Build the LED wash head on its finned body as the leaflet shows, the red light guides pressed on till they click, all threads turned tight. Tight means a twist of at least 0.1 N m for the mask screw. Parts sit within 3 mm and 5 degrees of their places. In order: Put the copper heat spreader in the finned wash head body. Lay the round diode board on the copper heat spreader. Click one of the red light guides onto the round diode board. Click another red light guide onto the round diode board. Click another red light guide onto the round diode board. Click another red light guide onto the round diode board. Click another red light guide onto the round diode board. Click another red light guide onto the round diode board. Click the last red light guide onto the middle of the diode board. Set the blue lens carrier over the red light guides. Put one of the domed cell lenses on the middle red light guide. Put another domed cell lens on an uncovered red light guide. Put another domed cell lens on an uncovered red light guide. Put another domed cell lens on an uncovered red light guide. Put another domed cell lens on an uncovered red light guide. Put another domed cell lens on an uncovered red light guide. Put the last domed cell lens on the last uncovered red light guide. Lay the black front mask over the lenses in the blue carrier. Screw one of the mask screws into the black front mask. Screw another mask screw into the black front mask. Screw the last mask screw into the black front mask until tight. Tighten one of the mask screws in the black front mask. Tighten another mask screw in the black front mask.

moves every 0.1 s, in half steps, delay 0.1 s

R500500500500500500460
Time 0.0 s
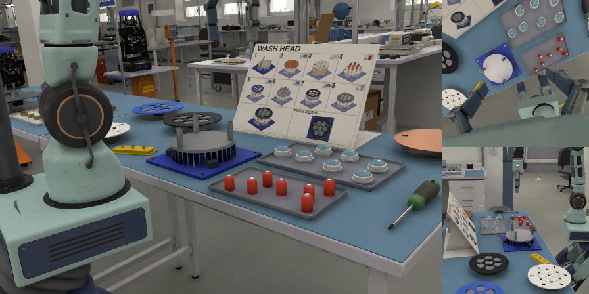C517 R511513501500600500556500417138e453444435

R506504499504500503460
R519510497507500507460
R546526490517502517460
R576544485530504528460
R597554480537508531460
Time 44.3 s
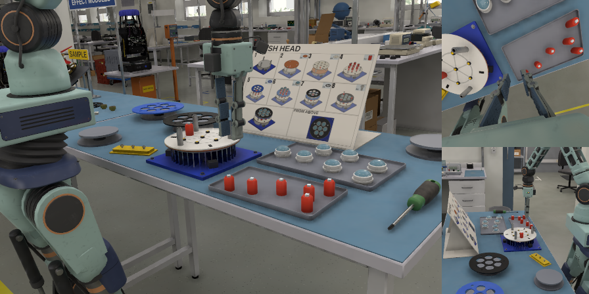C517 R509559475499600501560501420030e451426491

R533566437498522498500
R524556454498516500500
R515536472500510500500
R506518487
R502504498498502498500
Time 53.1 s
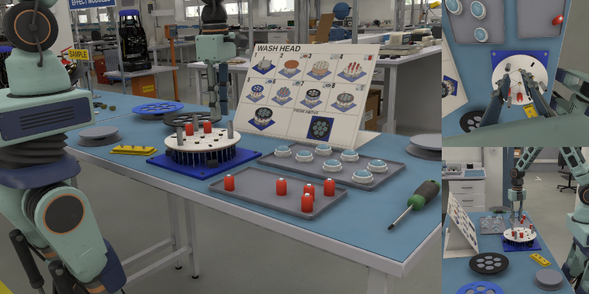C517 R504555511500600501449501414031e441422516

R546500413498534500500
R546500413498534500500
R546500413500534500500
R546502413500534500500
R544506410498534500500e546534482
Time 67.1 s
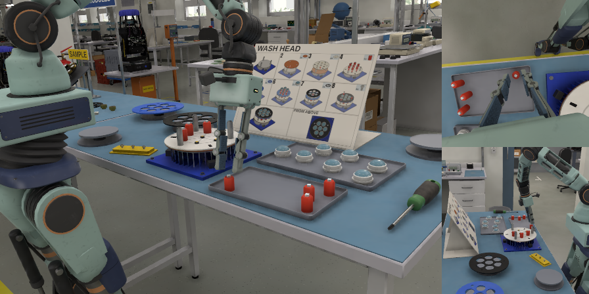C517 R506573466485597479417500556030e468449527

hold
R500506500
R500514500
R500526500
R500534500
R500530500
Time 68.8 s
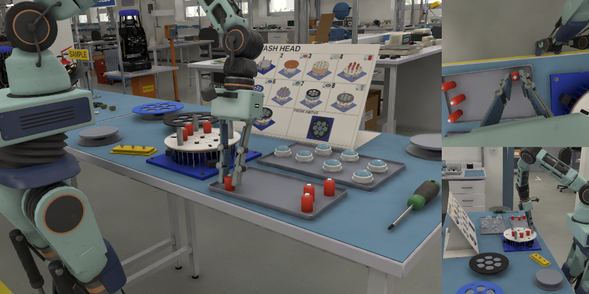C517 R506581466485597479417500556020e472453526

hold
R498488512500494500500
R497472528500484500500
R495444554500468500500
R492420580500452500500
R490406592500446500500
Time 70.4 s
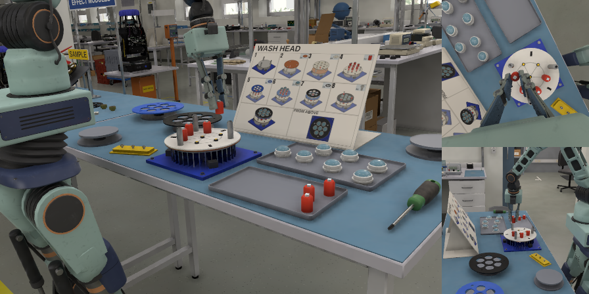C517 R501553523514596478417500445020e428425539

R500544502
R498520500
hold
R500500500
hold
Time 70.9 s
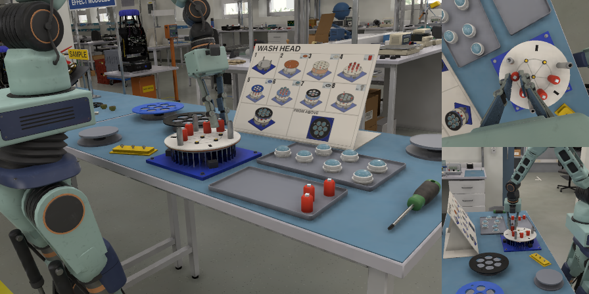C517 R501564525515597479419500442020e434429543

hold
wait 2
R500504502
R500508502
R500512502
R498516500
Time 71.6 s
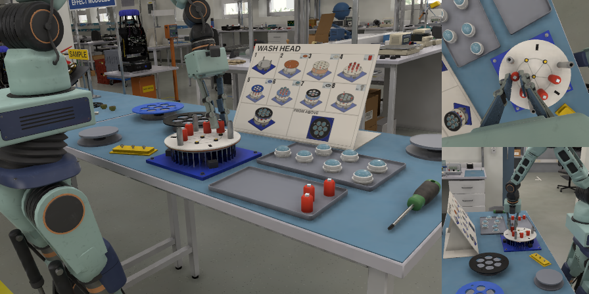C517 R501565525515597479419500442020e434430543

R500520500
R500520500
R500522500
R500526500
R500528500
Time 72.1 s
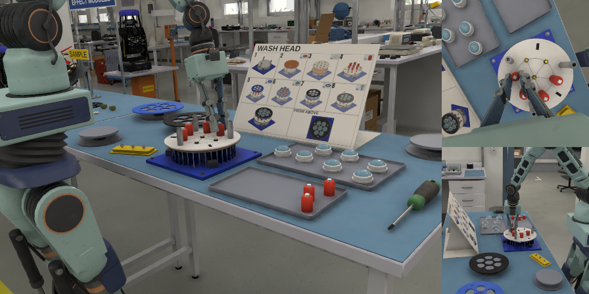C517 R501567525516597479418501442020e436431544

R500526500
R500524500
R500518500
R500510500
R500500500
R500496500
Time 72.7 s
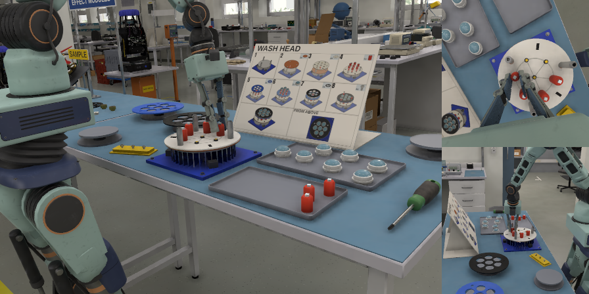C517 R501567525516597479418501442020e435431544

R500492500
hold
hold
hold
hold
hold
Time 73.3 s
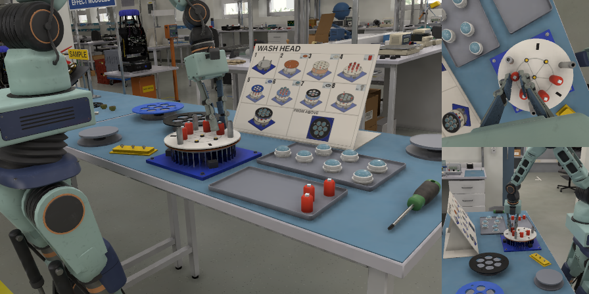C517 R501566525515597479419501442020e435430543

R500500502
R500502502500498502510
hold
R500500500500500500500
hold
R500498500
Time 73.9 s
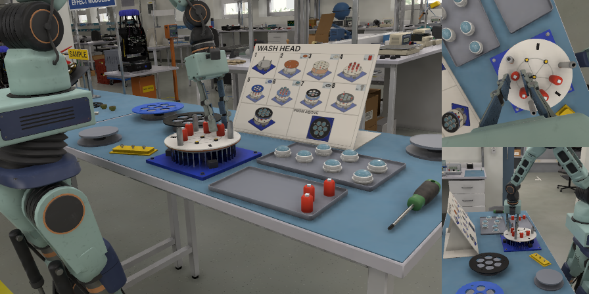C517 R501566525515597479419500441031e435430544

R500478500
R501456496
R504446487502494502500
R515446472502484502500
R532468445504468503500
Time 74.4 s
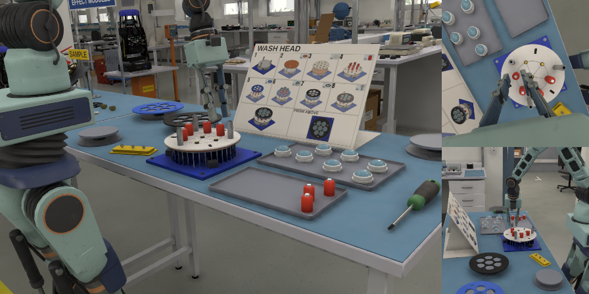C517 R502557524515597481421500439031e431426539

R545490419505454505500
R553502408505450507500
R553500408505446507500
R553500406505444509500
R552500401505446509500
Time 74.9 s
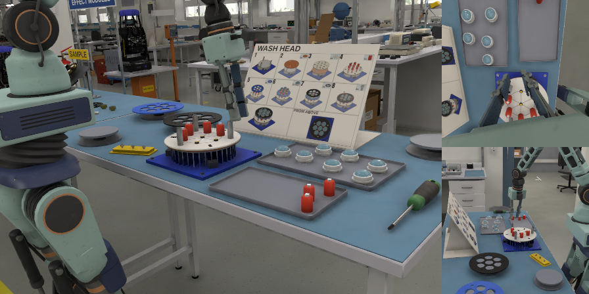C517 R515554501516598492456500410031e442422518

R554502402503446509500
R554500402503444509500
R551500403501444508500
R551504403499446506500
R554520402499446508500
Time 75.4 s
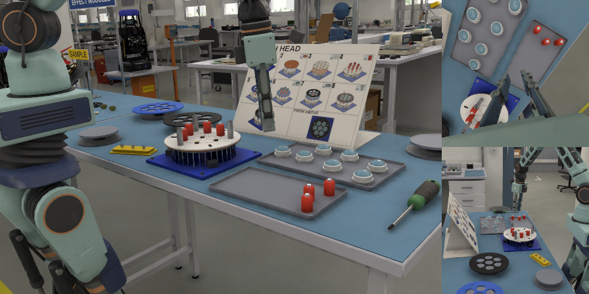C517 R529554474509600501507500400031e456429496

R551540403499446508500
R551568407497446506500
R548586413495450505500
R535572437495464503500
R521544463498480502500
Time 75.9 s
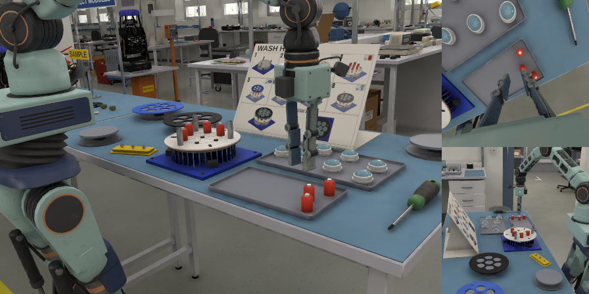C517 R543570449500600501553501415031e473451477

R509516485498490498500
hold
hold
R502504498
R503512492
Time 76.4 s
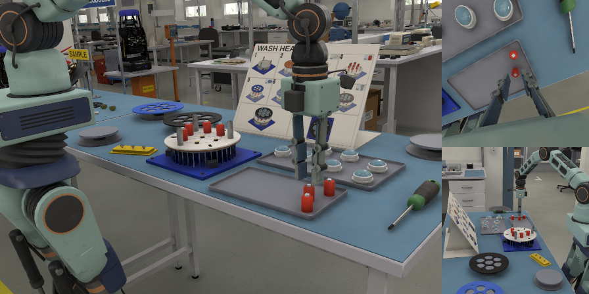C517 R545573446500600501559500419031e475457473

R501526494
R500534498
R500532500
R500522500
R500510500
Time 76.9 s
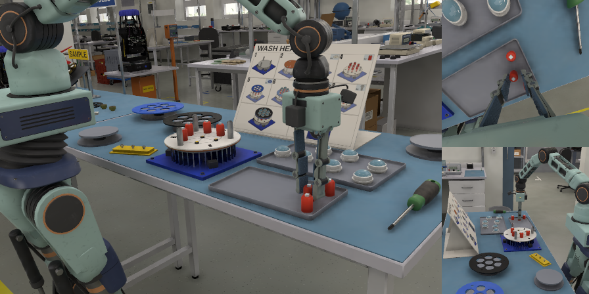C517 R545581444500600501558500419031e477462472

hold
hold
R500500500500500500469
hold
hold
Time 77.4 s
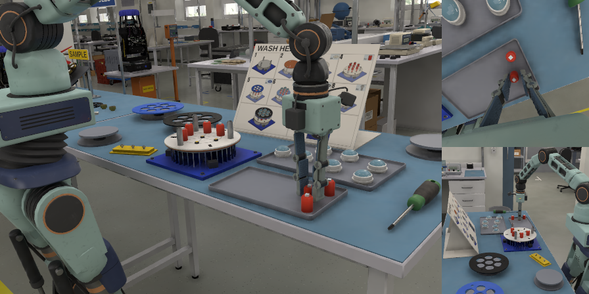C517 R545581444500600500558500419023e478462472

hold
hold
hold
hold
hold
R492490509500504500500
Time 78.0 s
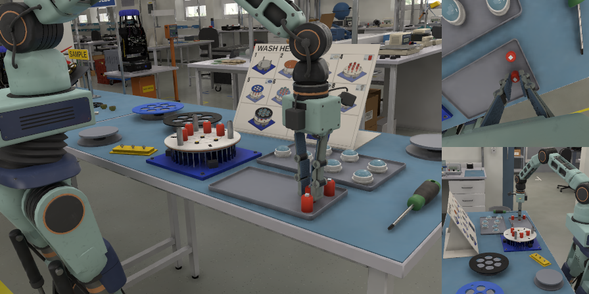C517 R545581444500600500558500419020e478462472

R484476520500506500500
R470454533498510500500
R458438545500514502500
R450432554500516502500
R447438558500518502500
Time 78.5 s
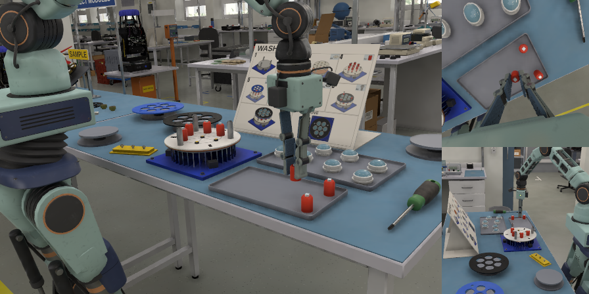C517 R537570453501600500551499414020e473450477

R442458563502520502500
R437478568502522502500
R435492572500522502500
R432498573500522502500
R434500574502522502500
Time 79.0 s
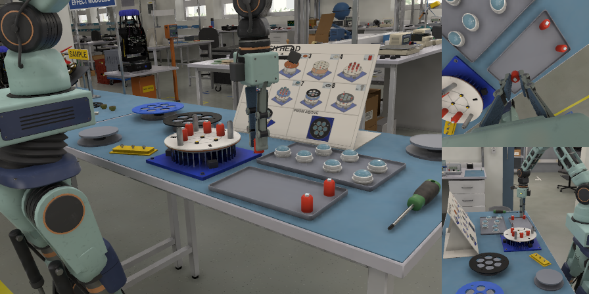C517 R520563472501600499532499405020e460433490

R433500571502524502500
R435498572500524500500
R434500574500522500500
R432500573500522502500
R435500572502522502500
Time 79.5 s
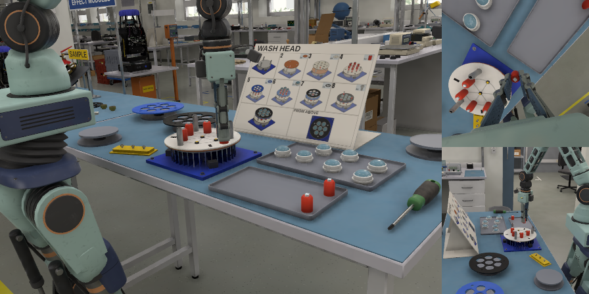C517 R502563492501600499511499401020e449424501

R435500570502522500500
R440502565500520500500
R457508547500514502500
R479512525502508502500
R492510509
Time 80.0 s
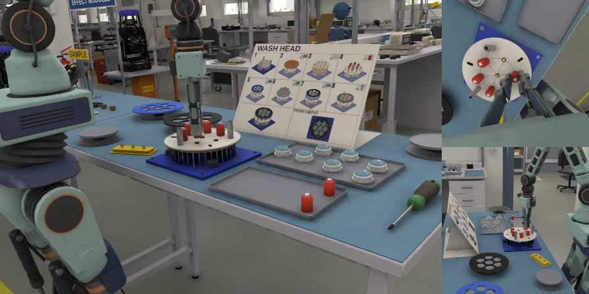C517 R487564508500600499493499400020e440420510

hold
hold
hold
R500500500
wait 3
R500504500
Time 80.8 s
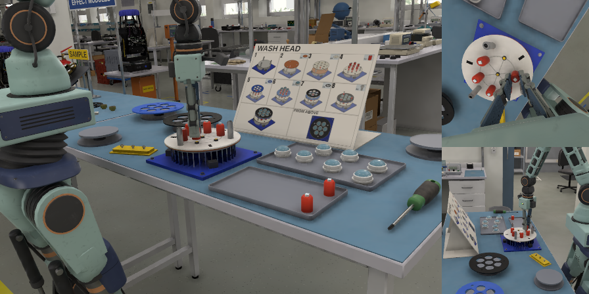C517 R486565509500600500493500400020e440420510

R500510500
R500514500
R500514500
R500518500
R500522500
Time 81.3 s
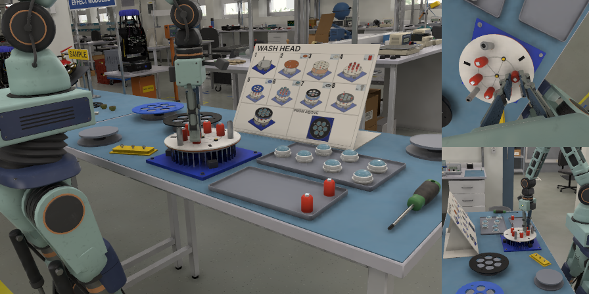C517 R486567509500600500492500400020e443421511

R500526500
R500530500
R500530500
hold
R500524500
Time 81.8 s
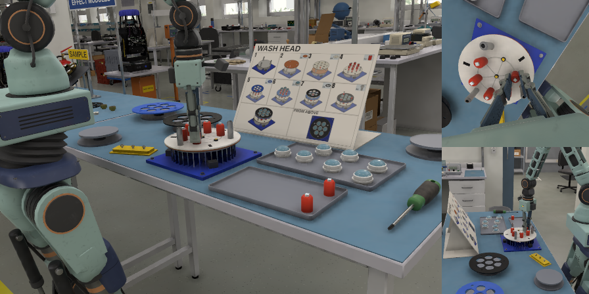C517 R486568509501600500493500400021e444422511

R500518500
R500508500
R500500500
R500494500
R500492500
R500492500
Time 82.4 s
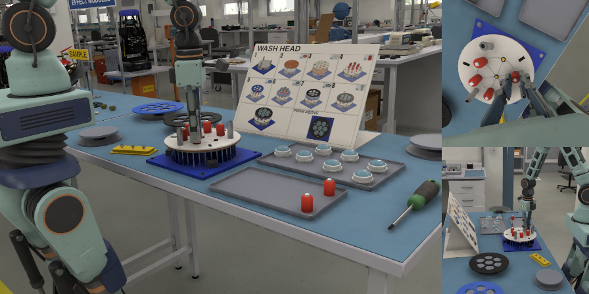C517 R486568509500600500493500400020e443422511

hold
hold
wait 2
R500500502
R500502502
R500504500
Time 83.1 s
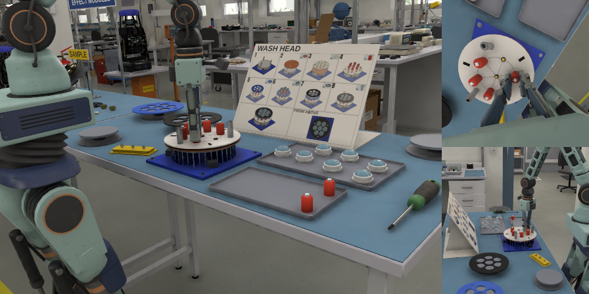C517 R486567509500600500493500400020e443421511

R500504500500500500510
hold
hold
hold
R500496500
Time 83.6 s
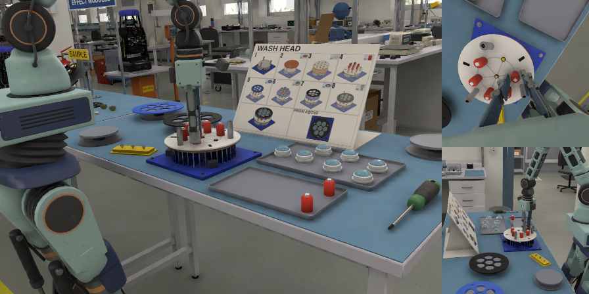C517 R486568509500600500493500400030e443422511

R500480500
R500462500
R505446495
R517442485500500498500
R540462466501500496500
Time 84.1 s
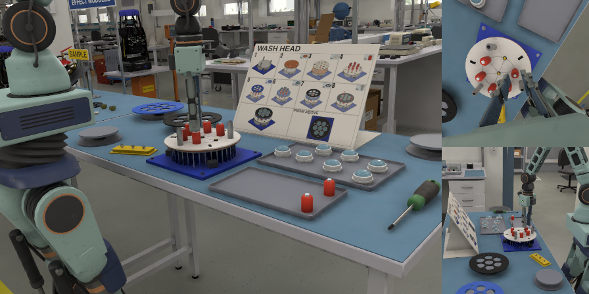C517 R487558508500600500493500400030e437418510

R562488448499500496500
R574502438499500496500
R579502435499500496500
R576500436499500494500
R579500435499500494500
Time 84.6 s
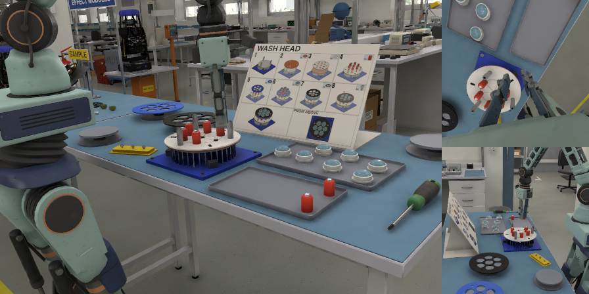C517 R505555493504600500493500400030e442420505

R581500433499500492500
R579500435499500492500
R576500436499500494500
R578502437499500494500
R580504435499500492500
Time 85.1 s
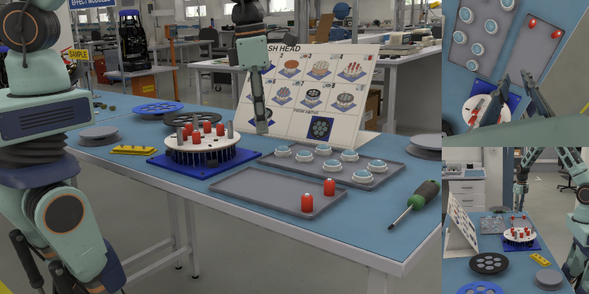C517 R527555474510600499493500400030e455428497

R576508436499500492500
R572526439499502494500
R567548445499502494500
R562564448499500494500
R555566455499500494500
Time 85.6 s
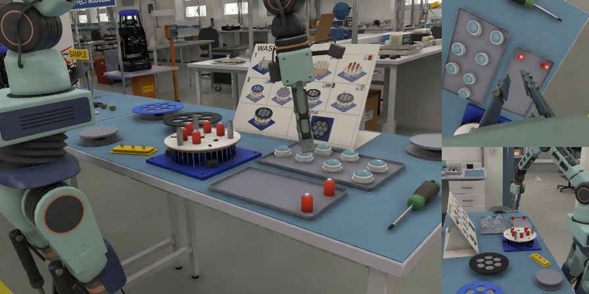C517 R547563458514599499492501400030e469442488

R540554468499500494500
R524534482
R512514492
R504504499
hold
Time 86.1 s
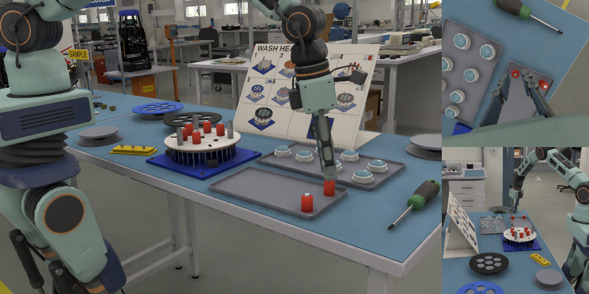C517 R555573451517599499492500400030e477455481

hold
hold
hold
R500506500
R500516500
R500528500
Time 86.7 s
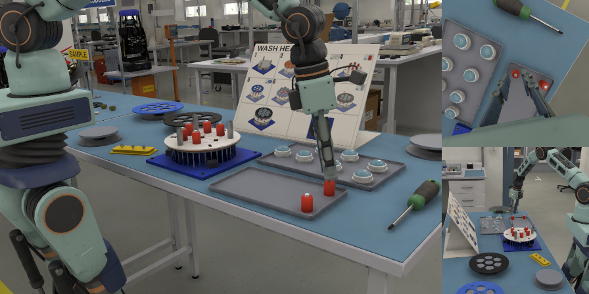C517 R555573451517598499492500400031e477455482

R502536498
R502530498
R502518500
R500508500
hold
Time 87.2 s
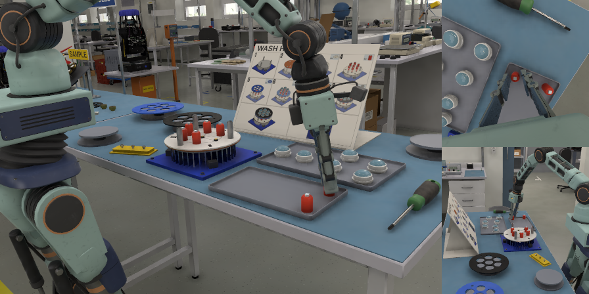C517 R556581451517598499492500400030e479460481

hold
R500500500500500500469
hold
hold
hold
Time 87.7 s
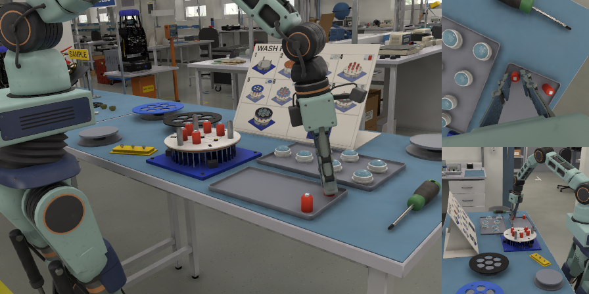C517 R555581451517598499492500400022e479460480

hold
hold
hold
hold
R493488507500498500500
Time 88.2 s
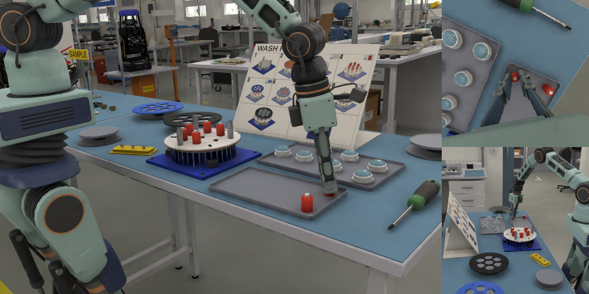C517 R555581451517598499492500400020e479460481

R483474517500496500500
R470452533500494500500
R457438547500492500500
R450428552500492500500
R450430552500492502500
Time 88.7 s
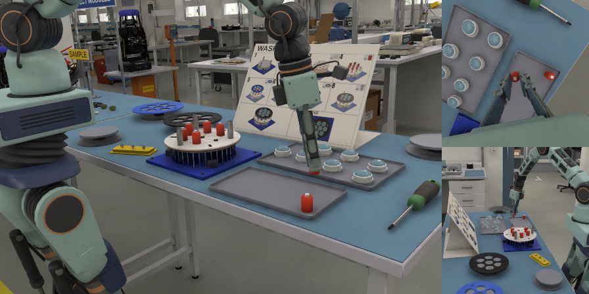C517 R548570459519598499497500400020e473448484

R448432552499492504500
R446438555502490502500
R441456561502490502500
R436476566500488502500
R435492572500488502500
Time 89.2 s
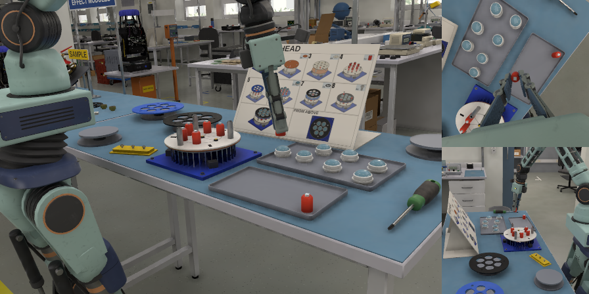C517 R532554475518598501506500400020e457430493

R433498571502488502500
R430500573502488502500
R430500573500488502500
R433500571500488500500
R433504571502488500500
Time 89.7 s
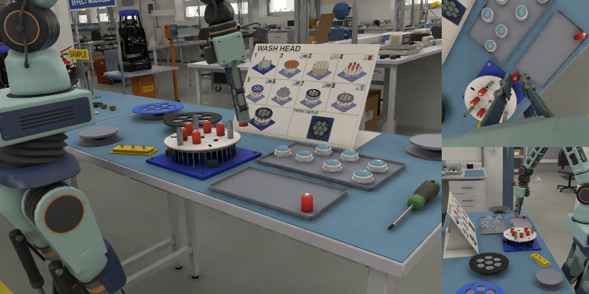C517 R513554496518598503518499402020e443421500

R436518566502490502500
R440536563500490502500
R459546546500492502500
R475546524
R490530508502498500500
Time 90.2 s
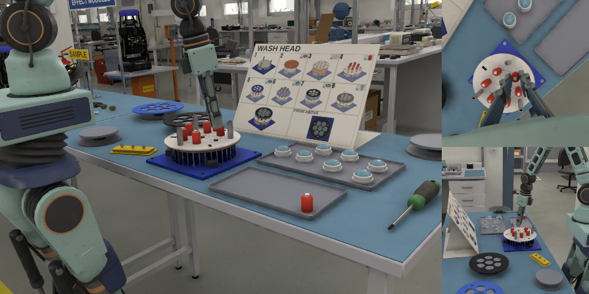C517 R499562511517598504526499404020e439418506

hold
R500500500
hold
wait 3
R500504500
R500508500
